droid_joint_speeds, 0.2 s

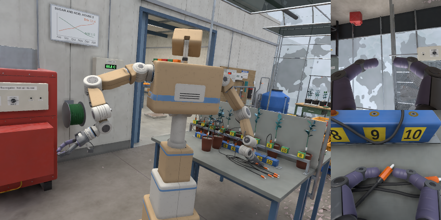R joints -6 43 -130 57 36 -77 -93, -75 -620 3, 29 -77 -57, -94 -35 -1, 21, tips 0 -19 130, 0 19 131. L joints -47 67 -100 88 69 -74 78, -277 681 211, -18 84 -51, -98 -21 0, 25, tips 0 21 130, 0 -20 131. Torso joints 679. Base. Camera -1285 517 625, 94 -30 -18, -29 -95 9

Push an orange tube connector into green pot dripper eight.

[0.00, 0.00, 0.00, 0.00, 0.00, 0.00, 0.00, 0.89, 0.000, 0.007, -0.003, 0.000, -0.015, -0.001, 0.00, 0.00, 0.00, 0.01, 0.00, 0.00, 0.00, 0.80, 0.000, 0.000, 0.000, 0.000, 0.000, 0.000, 0.000, 0.000, 0.000, 0.00]
